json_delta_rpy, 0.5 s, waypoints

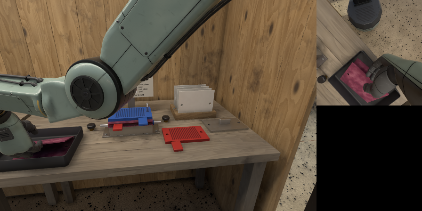R 750 -66 930, 51 -70 -50, -36 35 -86, 22, tips 19 39 148, 28 80 150, 6 79 149, -16 76 145. Base. Camera 158 280 1261, 32 -87 -37, -94 -35 0

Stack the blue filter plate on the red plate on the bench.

{"arm": {"position": {"x": -4.8, "y": 5.0, "z": 3.4}, "rotation": {"roll": -0.1, "pitch": 0.1, "yaw": -0.1}, "grip": 0.20, "thumb": {"thumb_x": -0.2, "thumb_y": -3.3, "thumb_z": 0.1}, "index": {"index_x": -0.2, "index_y": -3.4, "index_z": 0.0}, "middle": {"middle_x": 0.0, "middle_y": -1.9, "middle_z": 0.1}, "ring": {"ring_x": 0.0, "ring_y": 0.8, "ring_z": 0.0}}}
